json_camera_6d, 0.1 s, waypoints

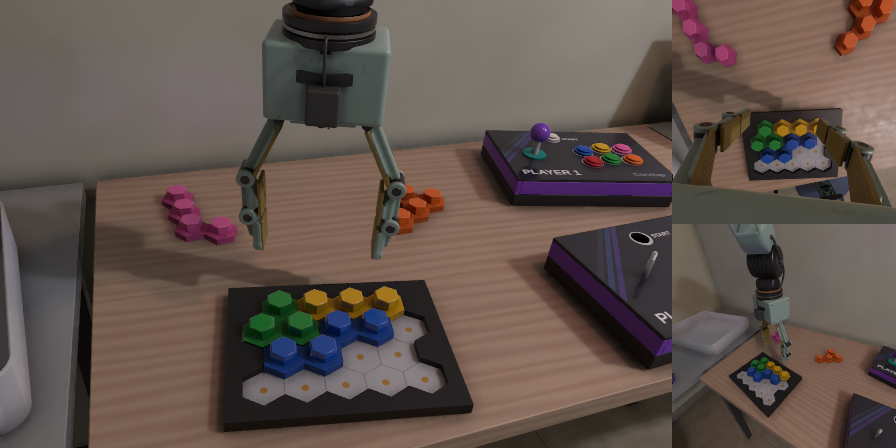R -21 15 675, -6 82 56, 100 8 -1, 128. Base. Camera 491, 6 -82 -57
{"arm": {"position": [-0.021, 0.015, 0.675], "rotation": [0.056, -0.562, 0.825, 0.997, 0.079, -0.014], "gripper": 0.128}, "base": [0.000, 0.000, 0.000]}

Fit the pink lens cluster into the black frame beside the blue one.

{"arm": {"position": [-0.043, 0.004, 0.691], "rotation": [0.157, -0.553, 0.818, 0.986, 0.139, -0.096], "gripper": 0.129}, "base": [0.000, -0.001, 0.000]}
